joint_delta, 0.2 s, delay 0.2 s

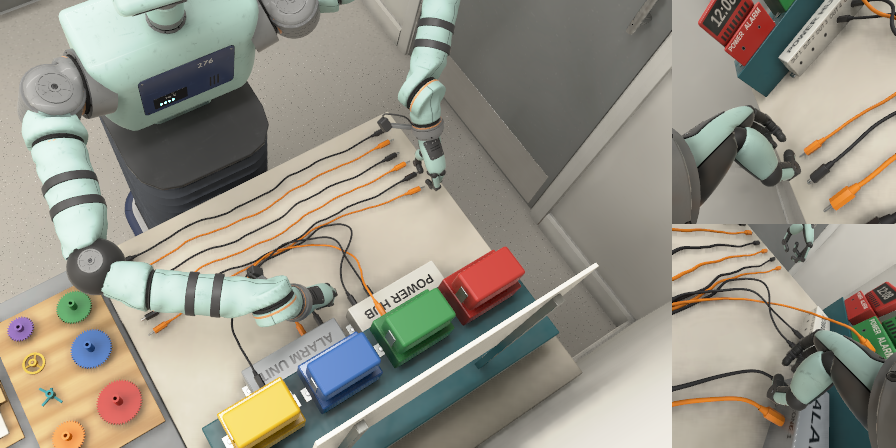R joints 85 32 -69 72 118 -68 -16, 558 24 44, 0 -5 -100, 10 99 -5, 8, tips 15 25 91, 15 54 92, 5 37 62. L joints 80 106 -91 131 67 -49 78, 428 366 49, -4 -1 -100, -100 -2 4, 7, tips 14 -25 90, 15 -54 91, 5 -36 63. Torso joints 218. Base. Camera 865 -222 1290, -32 27 -91, 51 86 8

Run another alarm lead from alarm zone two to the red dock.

R564662443780395576816499t500500500i500499500m500500501 L502501501501503498499501t500500500i500500500m500500500 T499
